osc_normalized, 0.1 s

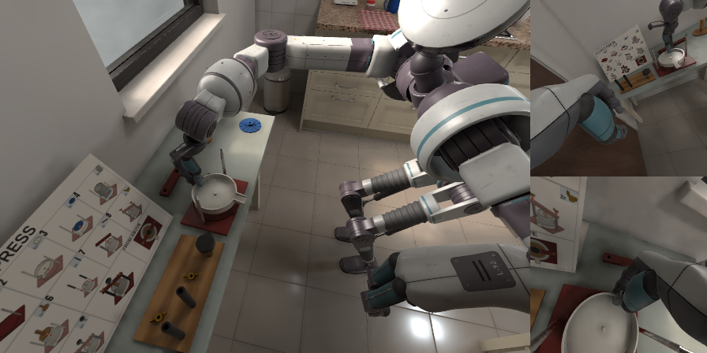R 808 137 73, -26 18 -95, 80 -50 -31, 0, tips 21 49 153, 29 67 154, 5 67 154. L 386 543 331, 0 0 -100, -100 0 0, 28, tips 21 -34 153, 30 -82 155, 6 -82 154. Base. Camera 587 640 715, -1 -64 -77, -100 -2 2

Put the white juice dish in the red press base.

[-0.001, -0.001, -0.022, 0.000, 0.000, 0.000, 0.99, 0.000, 0.000, 0.000, 0.000, 0.000, 0.000, 0.000, 0.000, 0.000, 0.000, 0.000, 0.000, 0.000, 0.000, 0.000, 0.53, 0.000, 0.000, 0.000, 0.000, 0.000, 0.000, 0.000, 0.000, 0.000, 0.000, 0.000, 0.000]
